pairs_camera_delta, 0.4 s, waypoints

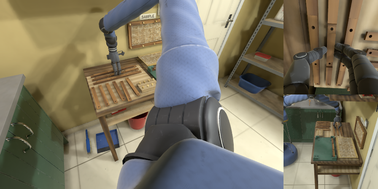R -207 -181 1016, -1 74 67, 45 60 -66, 21, tips 0 -23 177, 15 21 179, -15 21 179. Base. Head -63 42. Camera 582, 0 -74 -67

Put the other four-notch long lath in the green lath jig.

position x=+0 y=+0 z=+0 rotation rx=+0.2 ry=-0.1 rz=+0.1 grip=-17 thumb thumb_x=+0 thumb_y=+16 thumb_z=-6 index index_x=+0 index_y=-11 index_z=-5 middle middle_x=+0 middle_y=-10 middle_z=-5 | head pan=+0.5 tilt=+0.0
